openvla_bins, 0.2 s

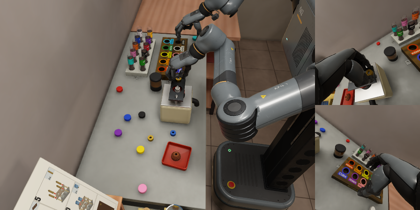R 148 -324 1117, 1 65 76, -99 -12 11, 73, tips 17 2 123, 28 91 125, 6 91 125, -13 40 67. L 87 -119 966, 2 64 77, 100 -6 2, 25, tips 17 -26 124, 25 -67 125, 6 -67 124, -13 -41 66. Base. Camera 1642, -2 -65 -76

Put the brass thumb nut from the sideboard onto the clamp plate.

128 129 128 128 128 128 194 128 128 128 128 128 128 128 128 128 128 128 128 128 130 130 128 109 108 45 128 124 128 127 133 128 128 131 128 128 128 128 128 128 128
